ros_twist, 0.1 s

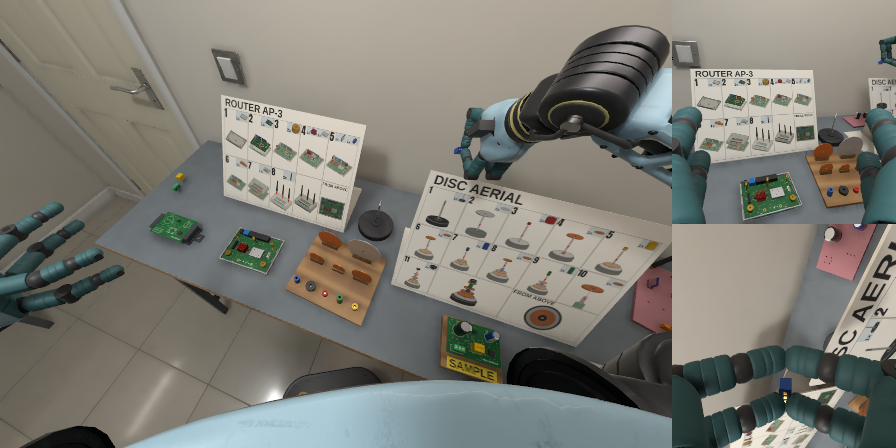R 454 -311 1170, 59 -11 -80, -78 15 -60, 0, tips 19 -6 109, 19 8 109, -19 9 109, -19 -7 109. L 340 300 1181, 71 -70 -7, -70 -71 7, 112, tips 19 66 131, 19 -66 131, -19 -66 131, -19 66 131. Base. Camera 124 -12 1456, 57 -8 -81, -14 -99 0

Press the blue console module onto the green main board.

right_twist: {linear: {x: -0.007, y: 0.005, z: 0.004}, angular: {x: 0.00, y: 0.00, z: 0.00}}
right_gripper: {position: 0.000}
right_thumb: {thumb_x: 0.000, thumb_y: 0.000, thumb_z: 0.000}
right_index: {index_x: 0.000, index_y: 0.000, index_z: 0.000}
right_middle: {middle_x: 0.000, middle_y: 0.000, middle_z: 0.000}
right_ring: {ring_x: 0.000, ring_y: 0.000, ring_z: 0.000}
left_twist: {linear: {x: -0.007, y: 0.005, z: 0.001}, angular: {x: 0.00, y: 0.00, z: 0.00}}
left_gripper: {position: 0.112}
left_thumb: {thumb_x: 0.000, thumb_y: 0.000, thumb_z: 0.000}
left_index: {index_x: 0.000, index_y: 0.000, index_z: 0.000}
left_middle: {middle_x: 0.000, middle_y: 0.000, middle_z: 0.000}
left_ring: {ring_x: 0.000, ring_y: 0.000, ring_z: 0.000}
cmd_vel: {linear: {x: 0.008, y: 0.031}, angular: {z: 0.05}}
